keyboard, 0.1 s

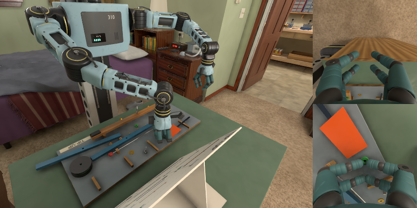R 32 484 479, 0 100 0, 23 0 -97, 5, tips 19 -11 108, 19 11 108, -19 7 107, -19 -7 107. L 284 406 840, 0 100 0, 69 0 -72, 26, tips 18 21 131, 19 -21 131, -19 -20 131, -19 21 131. Base. Camera 1274, 2 54 84, 100 -3 0

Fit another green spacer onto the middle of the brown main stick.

R> r5 x5
